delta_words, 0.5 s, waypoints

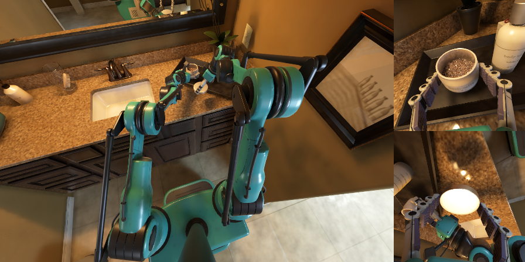R 25 637 633, -36 91 20, -49 0 -87, 85. L -36 699 821, 36 46 81, 91 0 -41, 81. Camera 1662, 0 88 47, 100 0 0

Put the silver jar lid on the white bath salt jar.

R right 0 close 15 L left 39 down 2 near 135 cw 5 close 15
